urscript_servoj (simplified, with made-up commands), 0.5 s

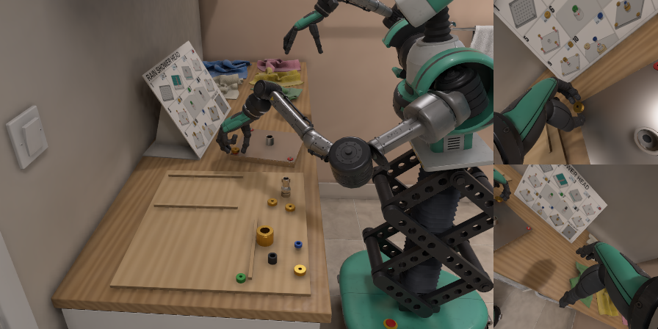R joints 75 99 -35 131 -88 80 -143, 400 -328 239, 0 0 -100, 100 0 0, 96, tips 15 -12 123, 21 106 124, 4 106 125, -13 107 122, -28 104 102. L joints 68 24 -57 92 35 -81 45, 605 44 36, -1 0 -100, -99 14 0, 32, tips 14 -24 125, 24 -71 126, 6 -70 125, -10 -40 65, -21 -39 59. Torso joints 212. Base. Camera 446 1185 625, 10 -87 -49, -100 -10 -3
right: servoj([1.3071, 1.7251, -0.6095, 2.2937, -1.5363, 1.4024, -2.5013])
right: rq_move(0)
right: set_thumb([0.015, -0.012, 0.123])
right: set_index([0.021, 0.106, 0.124])
right: set_middle([0.004, 0.106, 0.125])
right: set_ring([-0.013, 0.107, 0.122])
right: set_little([-0.028, 0.104, 0.102])
left: servoj([1.1871, 0.4217, -0.9975, 1.6056, 0.6054, -1.4198, 0.7866])
left: rq_move(170)
left: set_thumb([0.014, -0.024, 0.125])
left: set_index([0.024, -0.071, 0.126])
left: set_middle([0.006, -0.070, 0.125])
left: set_ring([-0.010, -0.040, 0.065])
left: set_little([-0.021, -0.039, 0.059])
set_torso([0.212])
set_base([0.000, 0.000, 0.0000])

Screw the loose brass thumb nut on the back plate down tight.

right: servoj([1.3072, 1.7265, -0.6104, 2.2935, -1.5354, 1.4007, -2.5023])
left: servoj([1.1906, 0.3558, -1.0095, 1.5806, 0.4786, -1.5549, 1.0153])
left: rq_move(171)
left: set_thumb([0.015, -0.025, 0.125])
left: set_index([0.024, -0.070, 0.125])
set_base([0.000, 0.000, 0.0001])
